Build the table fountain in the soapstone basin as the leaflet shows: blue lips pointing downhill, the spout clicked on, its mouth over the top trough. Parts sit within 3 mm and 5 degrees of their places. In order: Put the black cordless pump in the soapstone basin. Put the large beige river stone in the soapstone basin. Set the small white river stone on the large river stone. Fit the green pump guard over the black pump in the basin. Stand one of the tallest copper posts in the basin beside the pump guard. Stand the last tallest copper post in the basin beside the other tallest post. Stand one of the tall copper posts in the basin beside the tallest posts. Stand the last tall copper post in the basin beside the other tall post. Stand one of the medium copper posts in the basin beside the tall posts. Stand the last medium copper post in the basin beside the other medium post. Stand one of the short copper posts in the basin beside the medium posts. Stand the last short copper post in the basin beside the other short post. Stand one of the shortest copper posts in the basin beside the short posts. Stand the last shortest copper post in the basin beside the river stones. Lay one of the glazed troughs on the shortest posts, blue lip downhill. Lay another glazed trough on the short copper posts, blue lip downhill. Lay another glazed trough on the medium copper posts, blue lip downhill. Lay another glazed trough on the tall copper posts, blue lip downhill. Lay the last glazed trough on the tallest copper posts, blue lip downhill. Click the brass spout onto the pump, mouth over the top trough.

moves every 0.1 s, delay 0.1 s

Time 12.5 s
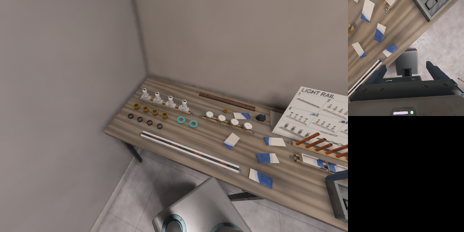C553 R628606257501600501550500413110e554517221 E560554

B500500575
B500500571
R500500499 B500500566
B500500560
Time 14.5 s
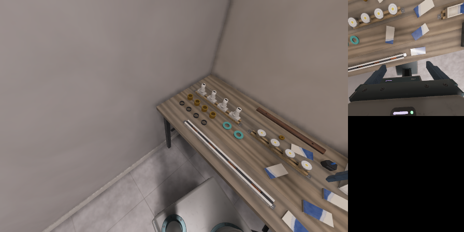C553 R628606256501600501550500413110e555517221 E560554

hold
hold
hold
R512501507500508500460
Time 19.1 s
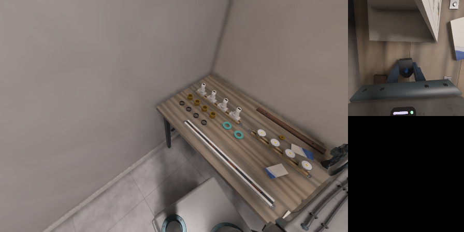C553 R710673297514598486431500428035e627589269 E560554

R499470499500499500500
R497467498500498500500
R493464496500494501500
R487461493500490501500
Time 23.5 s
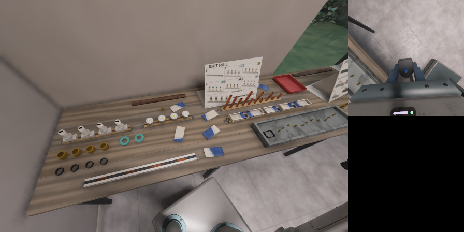C553 R696641288518598493463500407035e613552257 E560554

R499499501 B500500447
B500500453
B500500460
B500500468
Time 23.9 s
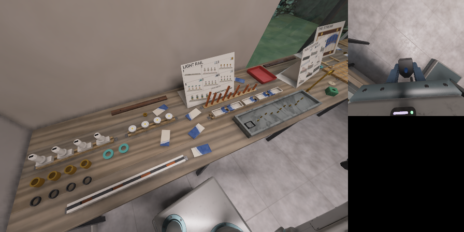C553 R696641289518598493463500407035e611552259 E560554

B500500476
R499500501 B500500483
R499500502 B500500491
hold
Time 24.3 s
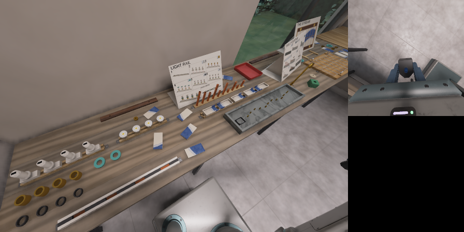C553 R696641289518598493463500407035e611552259 E560554

hold
hold
hold
R489502509500497500500 B500500500
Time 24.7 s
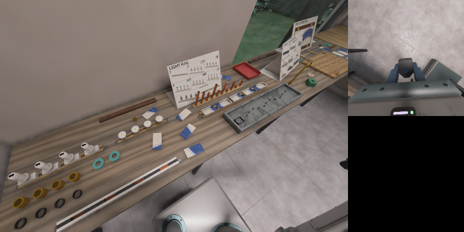C553 R696641289518598493463500407035e611552259 E560554

R477504520500493501500
R465505531500490501500
R458507537500488501500
R454509541500487501500
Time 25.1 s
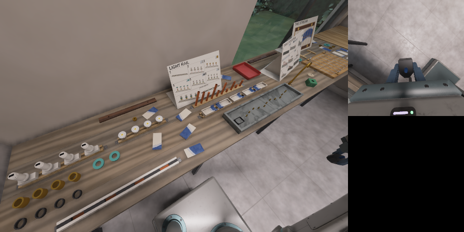C553 R683644301518598495475500403035e605549263 E560554

R453509542500486501500
R453509541500486501500
R453508541501486501500
R452508542501487500500
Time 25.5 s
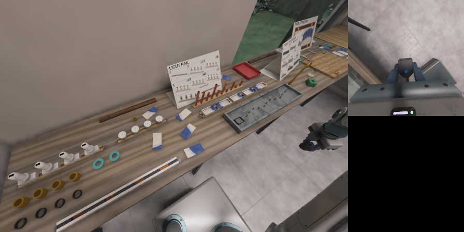C553 R665647316518598498493500400035e598546267 E560554

R452509542500487500500
R452509542500486500500
R453509541500486500500
R453509541501486500500
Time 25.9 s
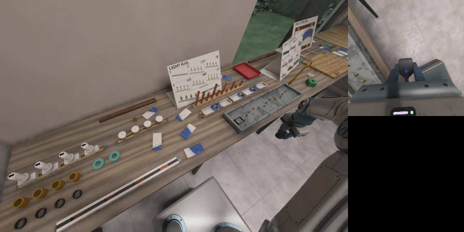C553 R642652336518598503515500401035e588546276 E560554

R453509542501486500500
R453509542500486500500
R453509541500486499500
R455508539501487499500
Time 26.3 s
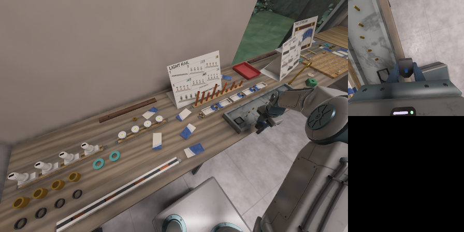C553 R625655351517598506533500406035e583549281 E560554

R459507536501488499500
R469506528500491500500
R479504519500494500500
R489501509
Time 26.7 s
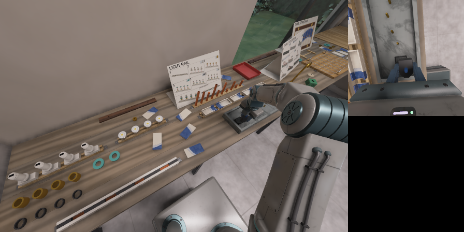C553 R610658364517598509547500412035e576554289 E560554

R496499503501499500500
hold
hold
R502504501
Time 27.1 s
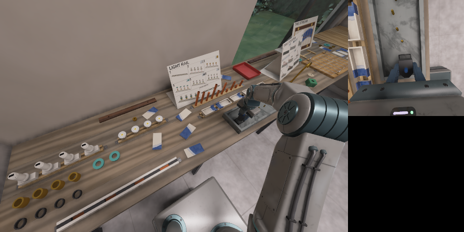C553 R608658366517598510548501413035e575554290 E560554

R503509503
R503512503
R502512502
R501510501
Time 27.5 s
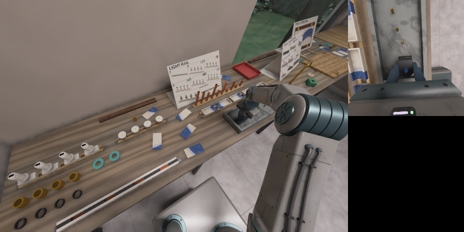C553 R609663367517598510548501412035e576558292 E560554

R500510500
R500510500
R500509499
R500506500
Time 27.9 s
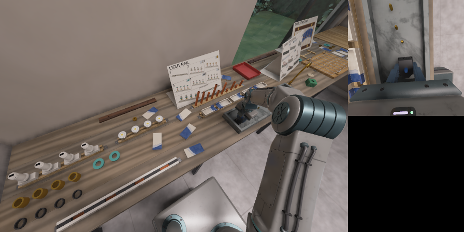C553 R609667367517598510548501412035e576559293 E560554

hold
hold
R500501500500499500511
R500499500
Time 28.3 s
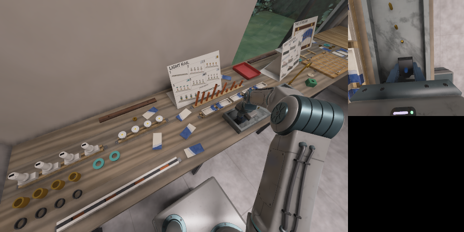C553 R609667367518598510549500413046e576560294 E560554

R500489500
R500479500
R500473499
R500473500
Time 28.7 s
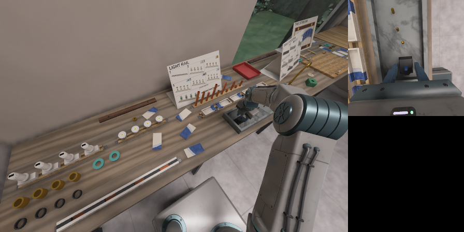C553 R609662367518598511549501413046e575557292 E560554

R500472500
R500472500
R501470500
R501469500499501501500
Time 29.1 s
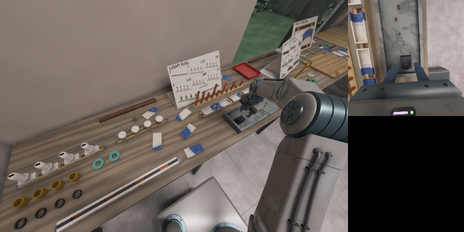C553 R609648367517598511549501413046e574551287 E560554

R500466500
R500464500499500501504
R500461500
R501460500499500502515
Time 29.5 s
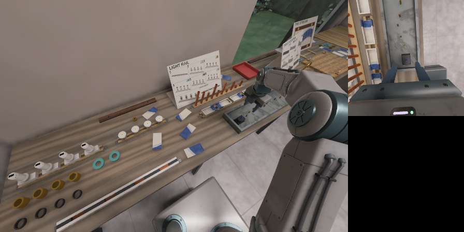C553 R609635367516598509549500413050e574548284 E560554

R500466501497500505500
R500476500496500507500
R501489500497500505500
hold
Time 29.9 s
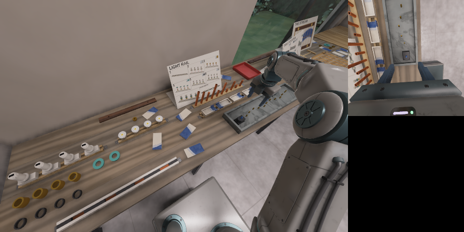C553 R609622367509599505549500413064e576547283 E560554

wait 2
R500500500
hold
B501500500
B504500500
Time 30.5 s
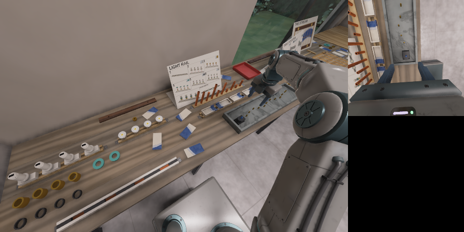C553 R609622367509599505549500413064e576547283 E560554

B510500500
B515500500
B520500500
B525500500
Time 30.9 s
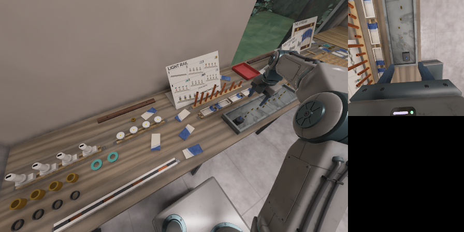C553 R609622367509599505549500413064e577547284 E560554

B530500500
R501500500500500501500 B535500500
B539500499
B544500499
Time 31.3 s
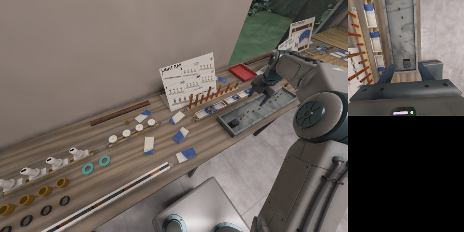C553 R609622367509599505549500413064e576547283 E560554

B548500500
B552500500
B555500500
B559500500
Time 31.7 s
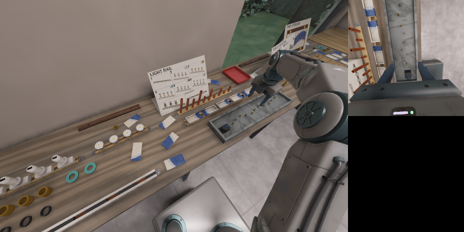C553 R609622367508600505549501413064e576547283 E560554

B563500500
B566500500
B568500500
R500500500 B570500500
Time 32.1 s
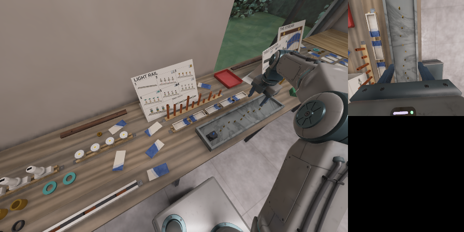C553 R609622367508600505549501413064e576547283 E560554

B572500500
B574500500
B575500500
B576500499
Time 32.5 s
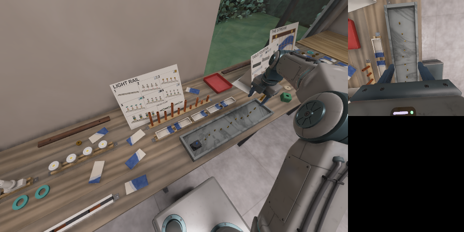C553 R609622367508600505549501413064e576547283 E560554

R500500500 B577500499
B578500500
B578500500
B577500500
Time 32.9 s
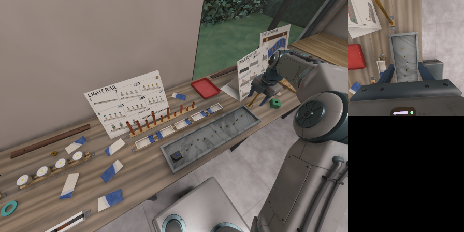C553 R609622367508600505549501413064e576547283 E560554

B576500500
B575500500
B574500500
B572500500
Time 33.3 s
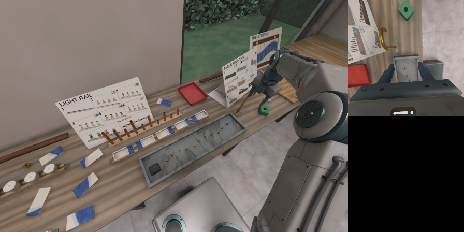C553 R609622367508600505549501413064e576547283 E560554

B570500500
B567500499
B564500499
B562500500
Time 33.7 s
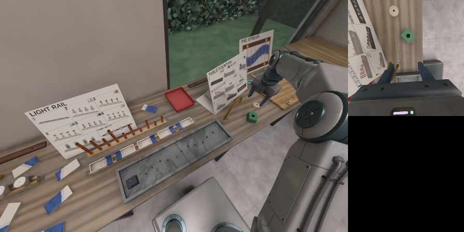C553 R609622367508600505549501413064e579547285 E560554

B559500500
B555500500
B551500500
B547500500
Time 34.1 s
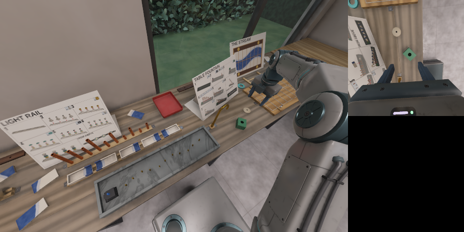C553 R609622367508600505549501413064e576547283 E560554

B542500500
B538500500
B533500500
B529500500
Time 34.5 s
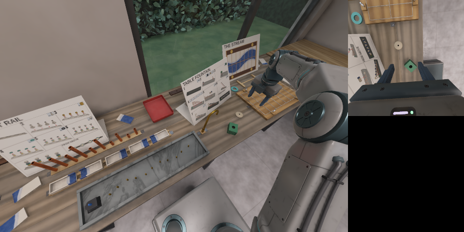C553 R609622367508600505549501413064e577547284 E560554

B524500500
B519500500
B514500500
B508500500
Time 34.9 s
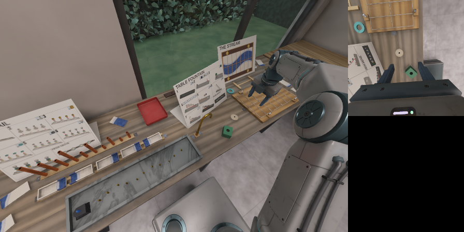C553 R609622367508600505549501413064e576547283 E560554

hold
hold
hold
hold
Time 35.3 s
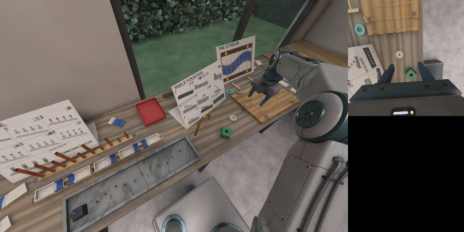C553 R609622367508600505549501413064e576547283 E560554

hold
hold
R494507508499500502500
R488515516497500504500
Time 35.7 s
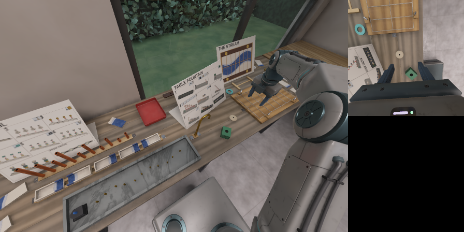C553 R609622368508600505549501413064e576547283 E560554

R486529519497500505500
R488539516497500505500
R492545510
R495547506499500502500
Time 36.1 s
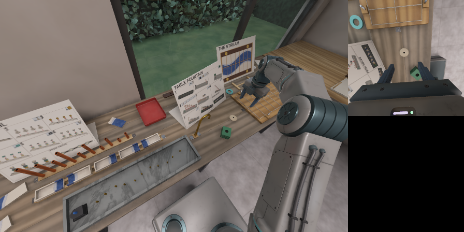C553 R603635375501600501549500413064e577558292 E560554

R497546502
R499544501
R500543500
R500540500
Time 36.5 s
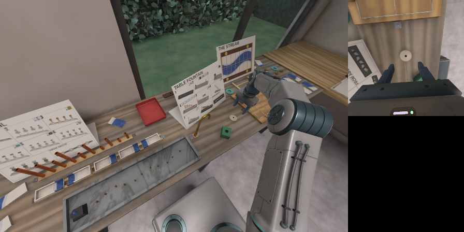C553 R602657376500600500549500413064e579568297 E560554

R500531500
R500521500
R499511499
hold
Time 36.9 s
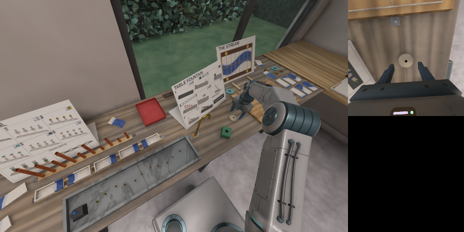C553 R602667376500600500549500413064e580572299 E560554

R500500500
hold
R500502500
R500511500
R500520500
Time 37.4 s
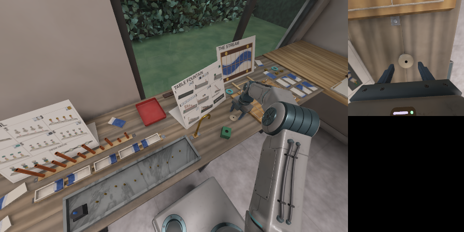C553 R602668376500600500549500413064e580573300 E560554

R501524500
R501520500500499500500
R500512499
R500504500500500500478
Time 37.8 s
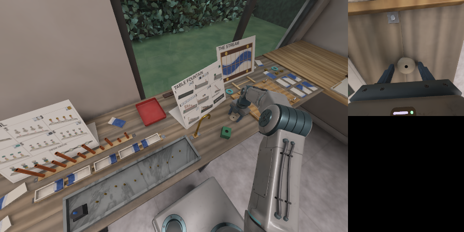C553 R602677376500600500549500413064e581578302 E560554

hold
hold
hold
R500498500
R500489500
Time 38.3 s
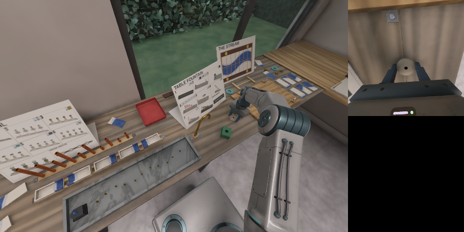C553 R602677376500600500549500413050e581578302 E560554

R500479500500500500490
R500472500
R499470499
R498469499
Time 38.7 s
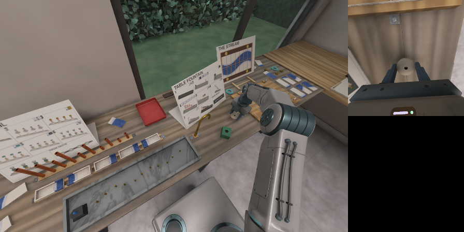C553 R602668376500600500549500413049e580572300 E560554

R497468498
R497467497
R496466497
R493464495
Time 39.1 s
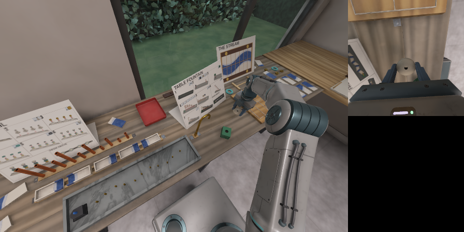C553 R601656375500600500549500413049e579567297 E560554

R491463495
R489463493
R486463490
R481463487
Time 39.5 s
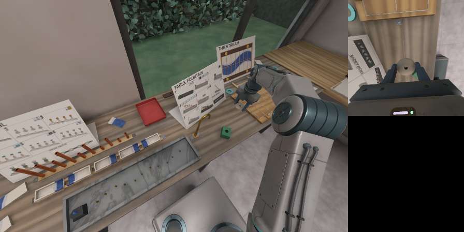C553 R598641373500600500549500413049e576558292 E560554

R475464484
R468470480
R462476476
R457484471
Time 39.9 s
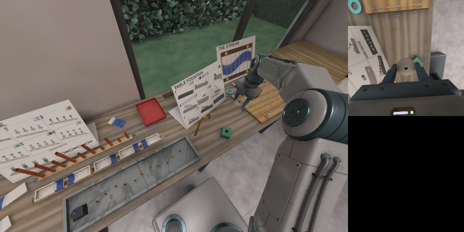C553 R587627366500600500549500413049e569546284 E560554

R453491469500500501500
R450497468
R448499467
R448500467
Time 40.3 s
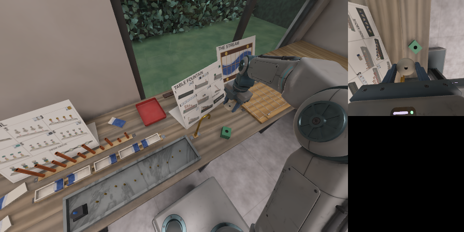C553 R568623354500600500549500413049e560534272 E560554

R448501467
R449501467
R448501467
R449502467
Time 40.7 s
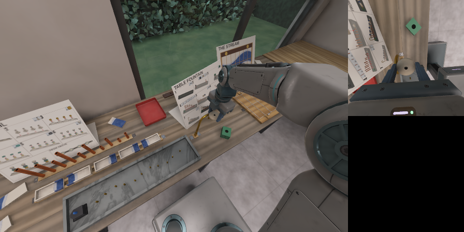C553 R544623338500600500549500413049e550526258 E560554

R450506468
R452513470
R456520472
R462528475500500500500
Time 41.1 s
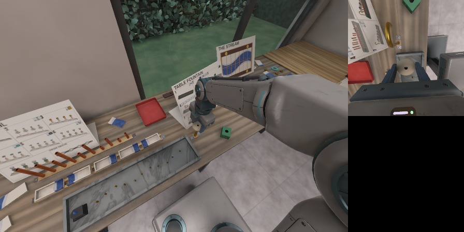C553 R523628324500600500549500413049e545523253 E560554

R468535479
R476541485
R483544489
R490545493
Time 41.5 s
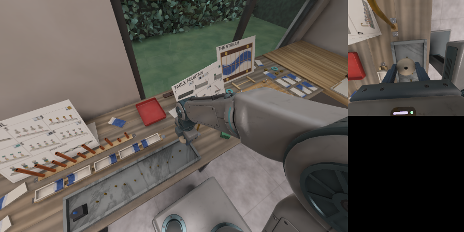C553 R512641317500600500549500413049e541525257 E560554

R494543495
R498535498
R500525499
R500513500
